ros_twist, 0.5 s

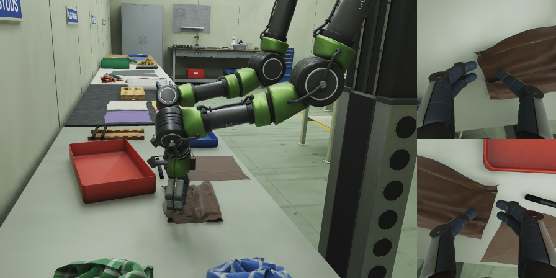R 466 -138 876, 1 -4 -100, 35 -93 4, 35, tips 0 -27 146, 12 25 147, -12 26 147. L 481 61 869, -1 4 -100, -42 -91 -3, 34, tips 0 26 145, 12 -25 146, -12 -25 146. Base. Camera 609 937 1316, -21 -93 -29, -98 21 4

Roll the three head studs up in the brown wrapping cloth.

right_twist: {linear: {x: 0.036, y: -0.001, z: -0.025}, angular: {x: 0.06, y: 0.00, z: -0.51}}
right_gripper: {position: 0.035}
right_thumb: {thumb_x: 0.000, thumb_y: 0.000, thumb_z: 0.000}
right_index: {index_x: 0.000, index_y: 0.000, index_z: 0.000}
right_middle: {middle_x: 0.000, middle_y: 0.000, middle_z: 0.000}
left_twist: {linear: {x: 0.028, y: -0.001, z: -0.014}, angular: {x: -0.05, y: -0.02, z: 0.60}}
left_gripper: {position: 0.035}
left_thumb: {thumb_x: 0.000, thumb_y: 0.000, thumb_z: 0.000}
left_index: {index_x: 0.000, index_y: 0.000, index_z: 0.000}
left_middle: {middle_x: 0.000, middle_y: 0.000, middle_z: 0.000}
cmd_vel: {linear: {x: 0.000, y: 0.000}, angular: {z: 0.000}}
